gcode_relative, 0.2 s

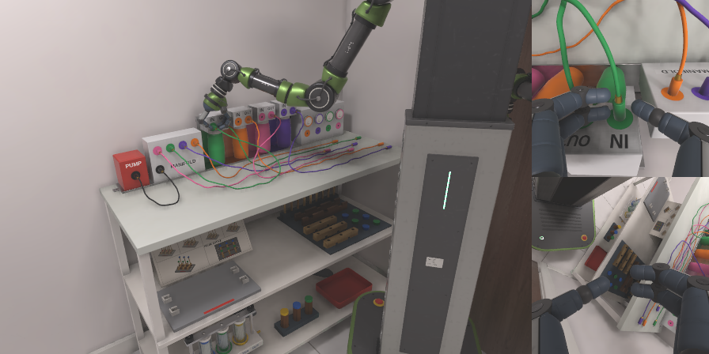R 168 -95 150, -13 63 -77, -11 76 64, 22, tips 0 -20 129, 12 19 131, -12 19 130. L 95 812 178, 16 15 -98, -71 71 0, 22, tips 0 21 130, 12 -19 131, -12 -18 131. Base. Camera -1202 175 591, 87 29 -40, 30 -95 -4

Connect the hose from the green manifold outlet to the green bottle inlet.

T1 G91 G1 X0.0 Y0.0 Z0.0 A0.0 B0.0 C0.0 S21.7
T2 G91 G1 X0.2 Y-7.6 Z10.6 A0.0 B0.0 C-0.5 S22.3
